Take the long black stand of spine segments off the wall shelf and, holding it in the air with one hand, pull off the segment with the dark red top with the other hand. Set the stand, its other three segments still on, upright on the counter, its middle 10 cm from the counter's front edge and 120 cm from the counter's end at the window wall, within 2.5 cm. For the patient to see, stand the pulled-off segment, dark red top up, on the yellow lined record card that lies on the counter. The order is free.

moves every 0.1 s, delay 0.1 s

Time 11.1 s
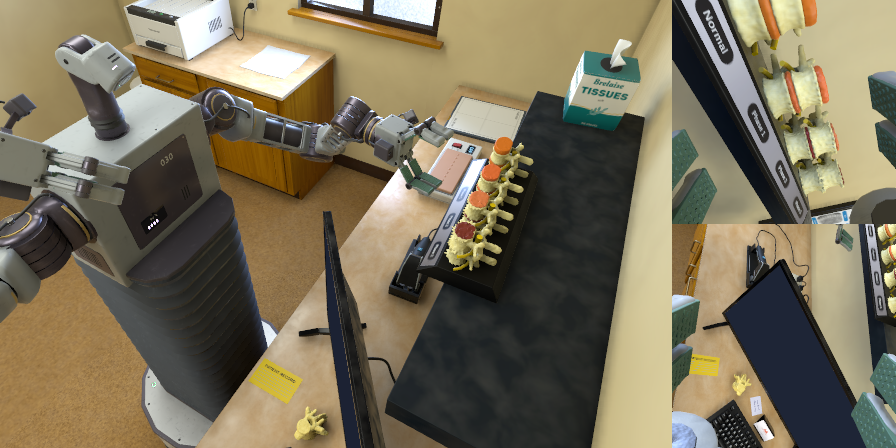C547 R419609372569565533568458440112e341646299 L551640419573500431500400500112e485708529

hold
L508498493
L516497486
L519498482
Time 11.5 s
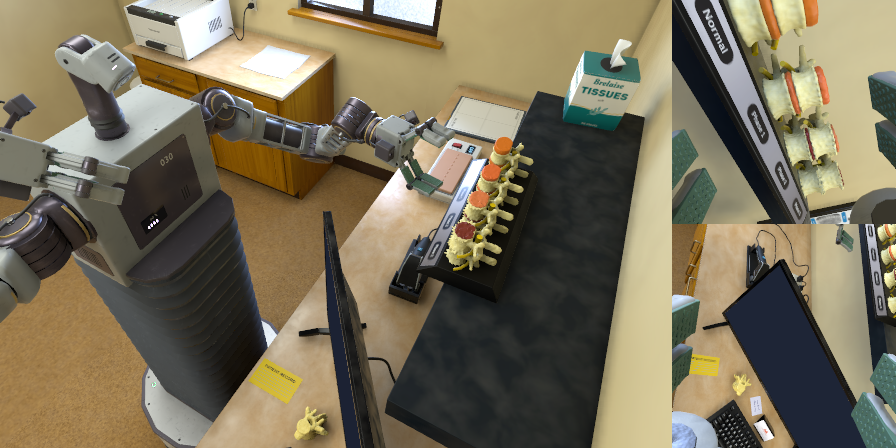C547 R419609372569565533568458440112e341646299 L553640416573500432500400500112e487707525

L518498483e509496483
L516498485e508495484
L514498487e507497485
L513499488
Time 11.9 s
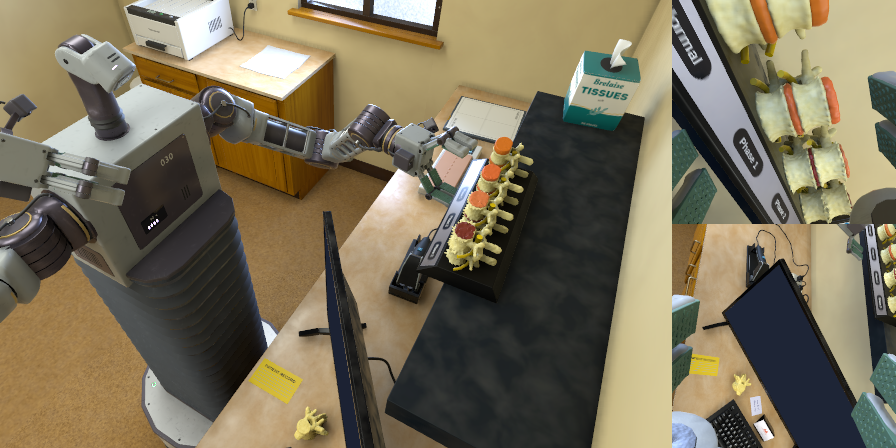C547 R419609372569565533568458440112e341646299 L562639409573500432500400500112e491706517

L511498490
L506498494
hold
hold
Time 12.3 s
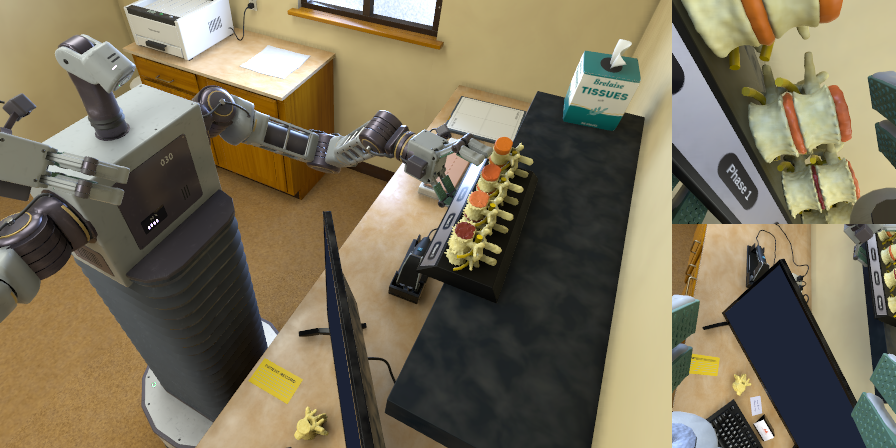C547 R419609372569565533568458440112e341646299 L566639404573500432500400500112e492705514

L499498502499500500472
hold
hold
hold
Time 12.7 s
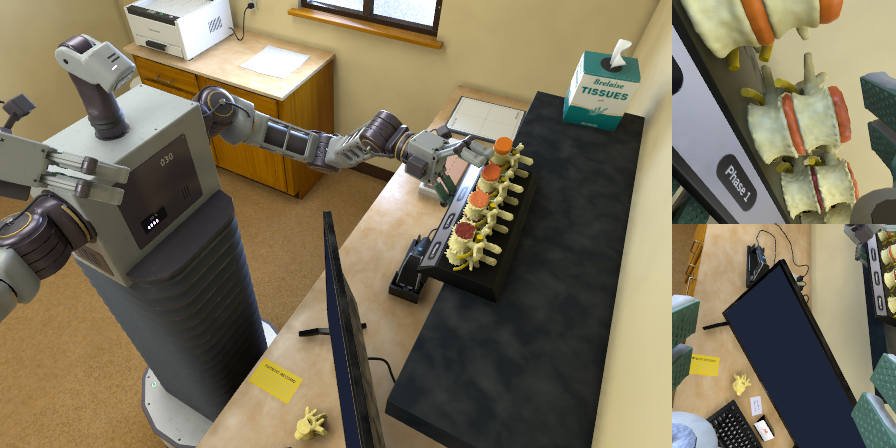C547 R419609372569564533568458440112e341646299 L566639405573500432500400500087e492705514

hold
hold
hold
L499498501500500500506
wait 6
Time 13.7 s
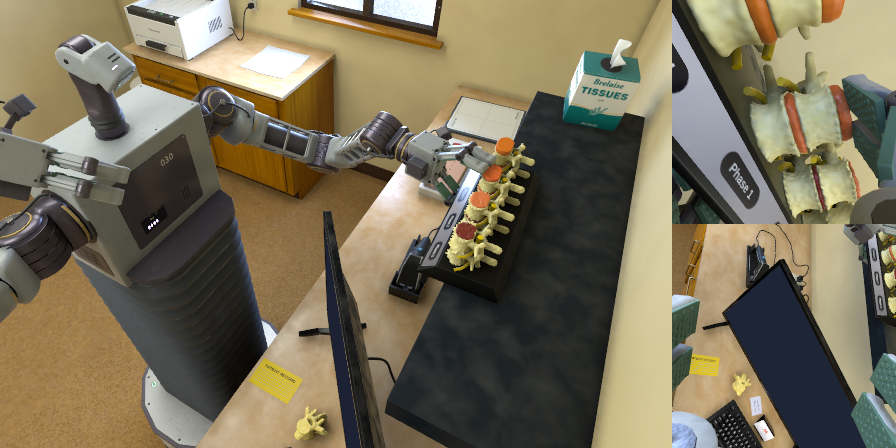C547 R419609372569565533568458440112e341646299 L566640405573499432499400500087e492706514

hold
hold
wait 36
R508498506501504501500 L498491502
R518497512502508502497 L497485503
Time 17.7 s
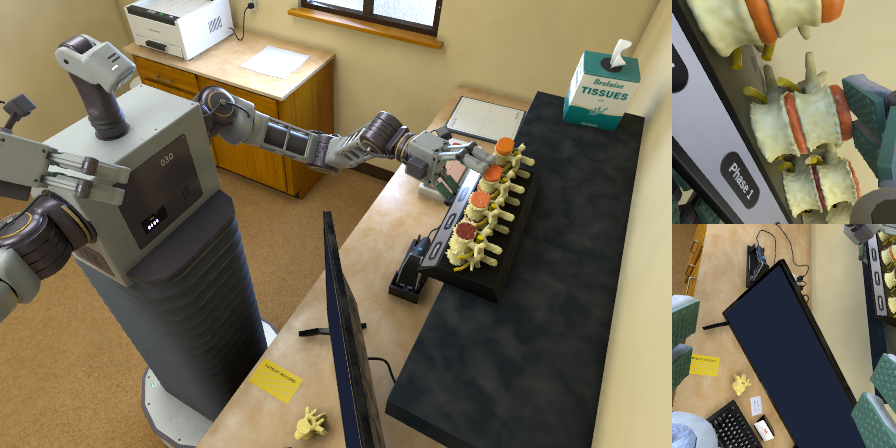C547 R420609373569565532567459438112e343645299 L566639404573500432500400500087e492705514

R528496517503511502500 L496480506
R533495521504514503497 L495481509
R536494524505516503500 L492484514e502493508
R537494525505517503500 L489490520e498497516
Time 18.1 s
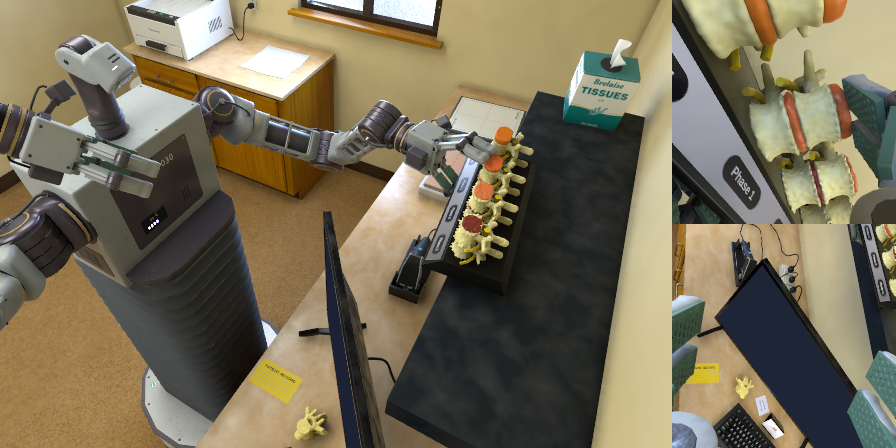C547 R433608379571566523557465426107e362635300 L564633407573501432500400499087e494701515

R537494525505517503500 L486493526
R537494524505516502496 L484496529
R538495523505516502500 L484497530
R538495522505517502500 L484497530
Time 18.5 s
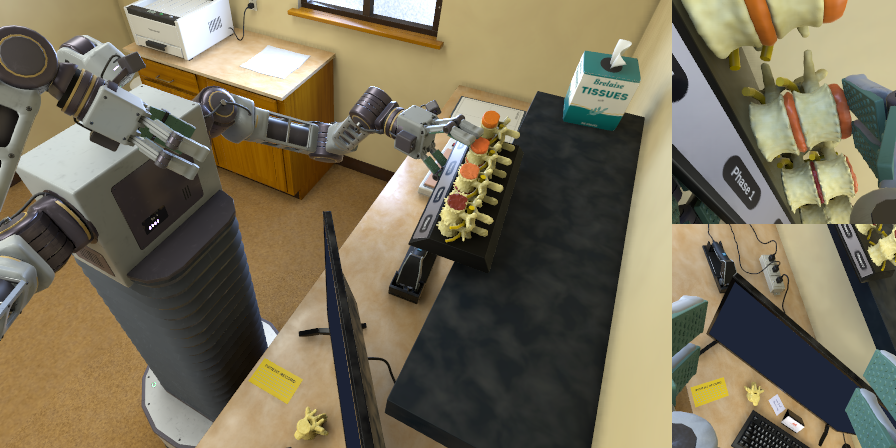C547 R450606390572569510538473412103e381621309 L559632418573501431500400499087e490702526

R538495522505517503500 L484497531e485500530
R537495522505517503496 L484497531
R537494523505516502500 L484497531
R537494522505516502500 L484497531
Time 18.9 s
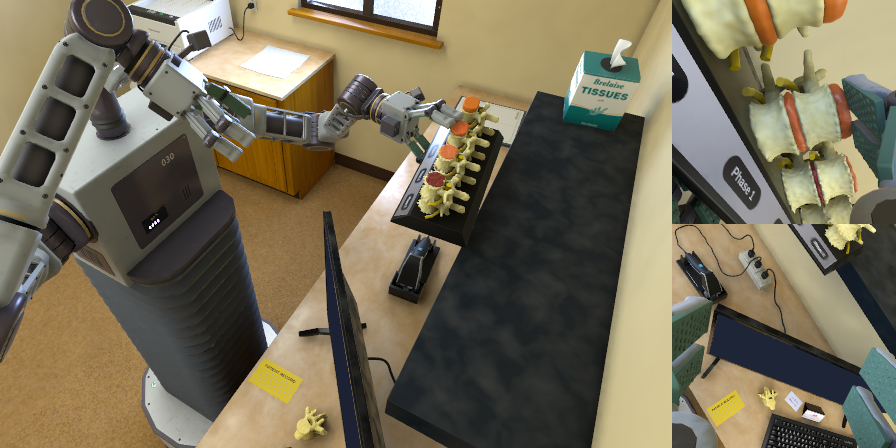C547 R467604400569573497516482403099e396610323 L553632432573501431500400499087e482702540

R536494521506516502500 L484497530
R536495521506517502496 L483498530499500499500e478505521
R537494521505517502500 L484498529e478507518
R537494522505516503500 L486497527e480511511
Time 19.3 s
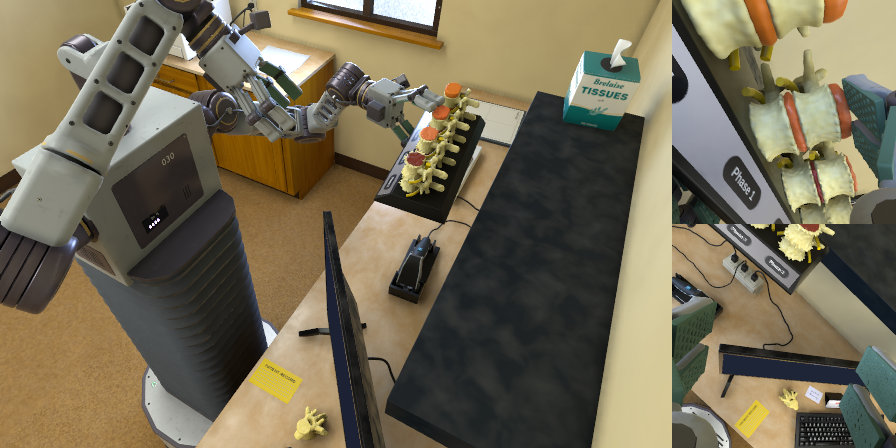C547 R487602411562577485488491401095e407602340 L545633447572501431500400499087e473703550

R536494521506516503500 L488497523
R535495520505515502496e517488548 L490498519
R532495518505514501500e513490548 L492498514
R528494516505513501500 L493497510
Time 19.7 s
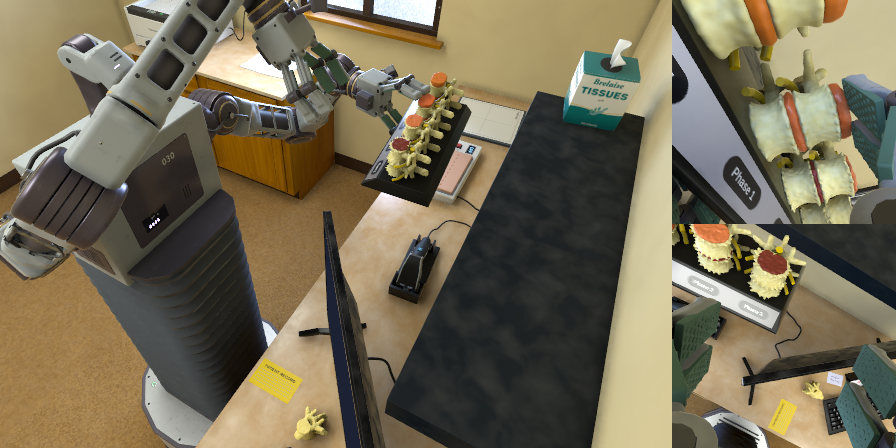C547 R501601420554581478468495405091e415597362 L542633455573501431500400499087e466708552

R523495514504511501500 L495497506
R519496511503508501500
R512497507502505500500e505500528
L497497499
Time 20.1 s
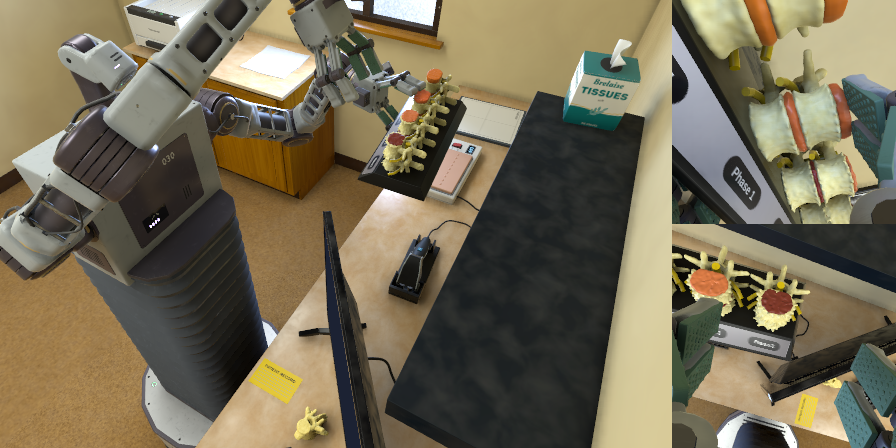C547 R513600426548584474454499411091e419597378 L541633458573501431500400499087e465709552

hold
hold
hold
hold
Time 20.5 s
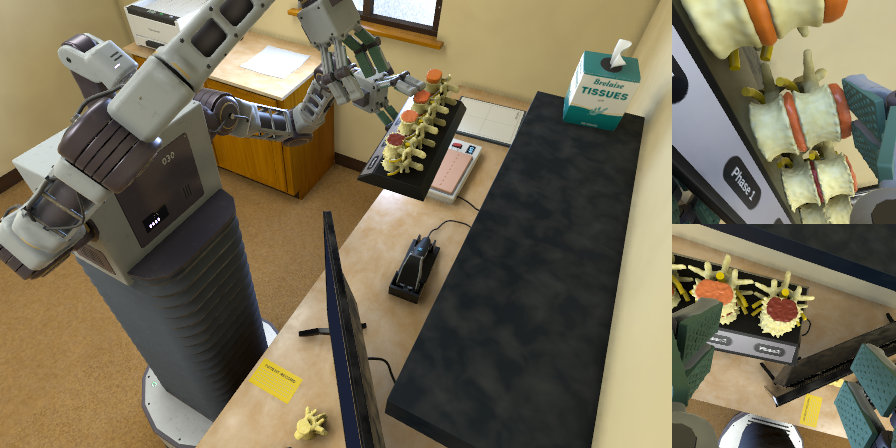C547 R512600426548584474454500411091e419596378 L540633457573501431500400499087e465709552

hold
R497498501
R496497500
hold
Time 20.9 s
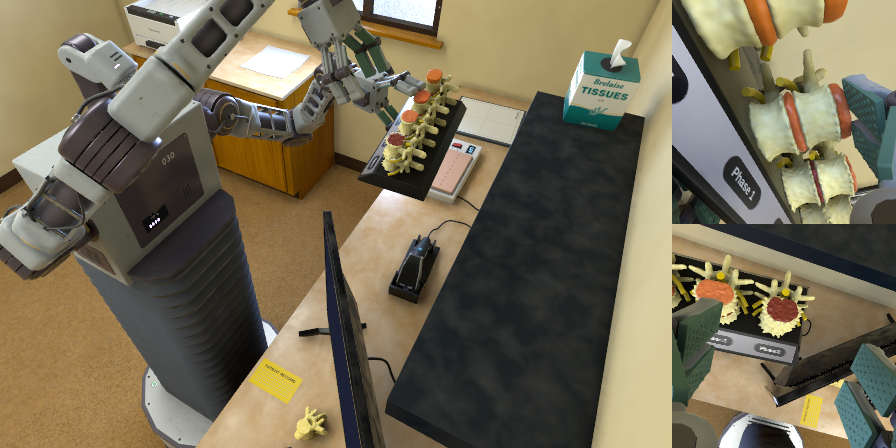C547 R513600427548584474454500411091e419596378 L541633458573501431500400499087e465709552

hold
hold
hold
R503509497501500501492
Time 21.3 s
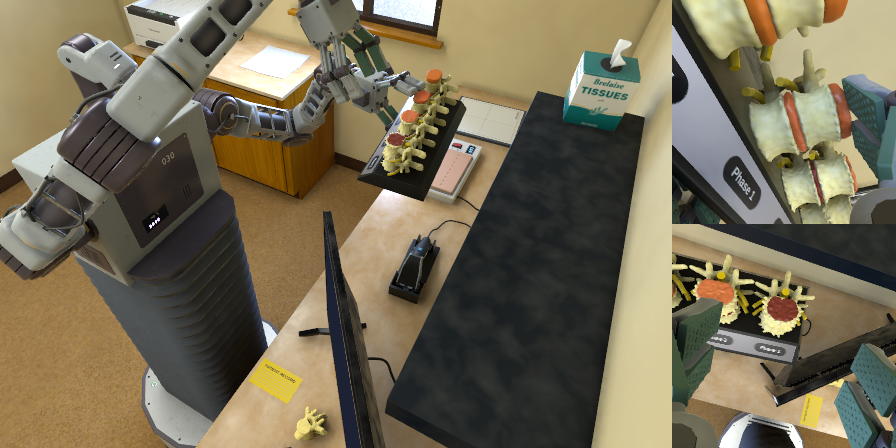C547 R512599426548584474454500411091e419596378 L541633457573501431500400499087e465709552

R508520494502499503482
R513528491502498504500
R515532489502498504491
R513529491502499504500
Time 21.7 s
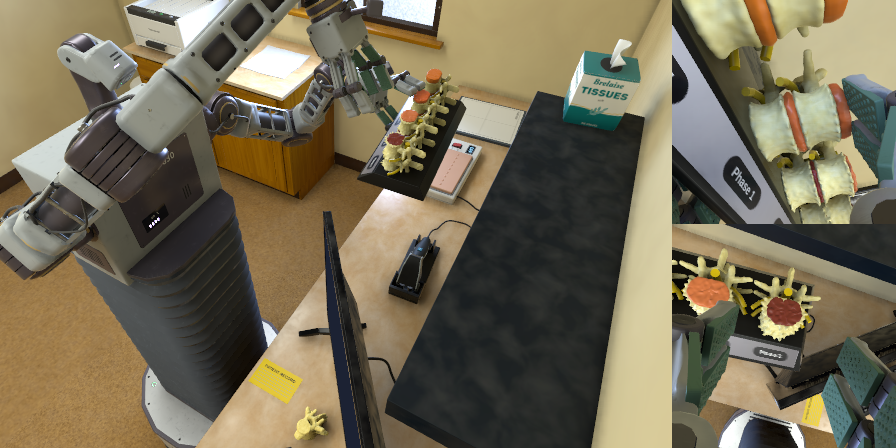C547 R518611423544587478456500410069e423601374 L541633457573501431500400499087e465709552

R509522493
R506517495501499501500
R505516495
R505516495
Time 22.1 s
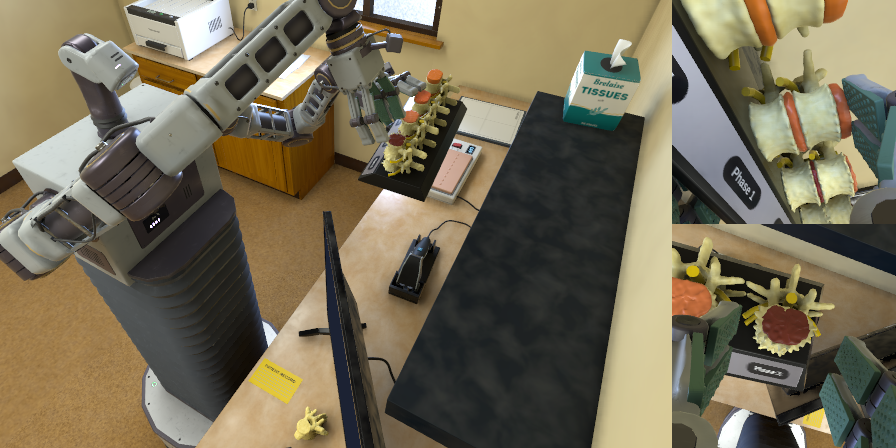C547 R523620421542588480457500410069e426606371 L541633457573501431500400499087e465709552

R505514495
R503508497
hold
hold
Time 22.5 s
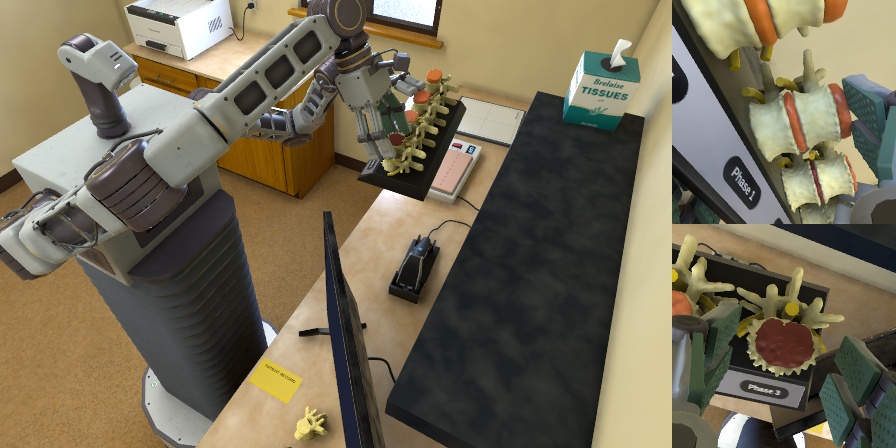C547 R525625420542588480457500410069e427608370 L541633457573501431500400499087e465709552

R496497500500500500470
hold
hold
hold
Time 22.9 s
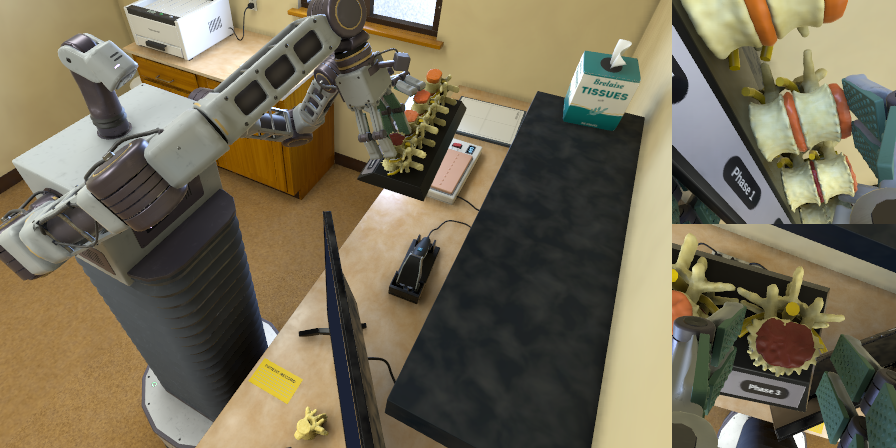C547 R525625420542588480457500410048e427608370 L541633457573501431500400499087e465709552

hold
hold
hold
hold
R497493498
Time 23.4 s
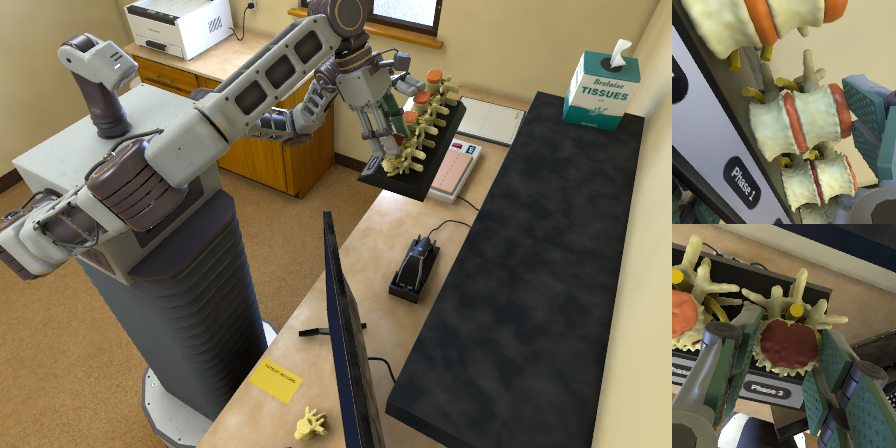C547 R525625420542589480457500410042e427608370 L541633457573501431500400499087e465709552

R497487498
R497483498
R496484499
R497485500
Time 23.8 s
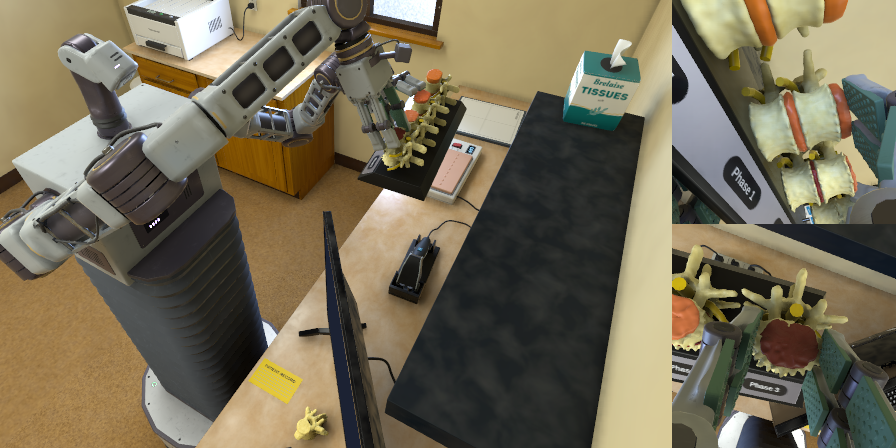C547 R525620420542589480457500410043e426606373 L541633457573500431500400500087e465709552

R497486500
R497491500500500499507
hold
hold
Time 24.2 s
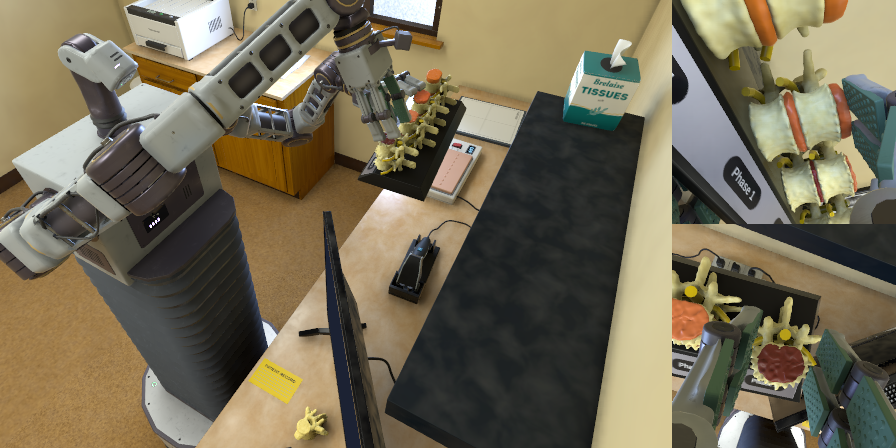C547 R525616420542588480456500410043e426605375 L541633457573501431500400499087e465709552

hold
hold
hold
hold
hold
